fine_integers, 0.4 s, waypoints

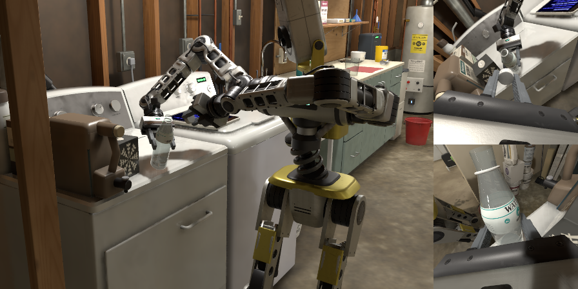R 217 -434 92, 49 71 -51, 85 -52 11, 56. L 258 -288 212, -22 -89 -41, -66 45 -61, 30. Camera 1408 569 547, -80 -53 -28, -55 83 0
21725,-43370,9223,-20771,-12547,-12638,5584,25845,-28831,21233,6570,-21486,12464,2957

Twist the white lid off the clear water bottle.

21176,-45506,9158,-18806,-10653,-14109,4739,26042,-29397,21819,3120,-21147,14719,1990
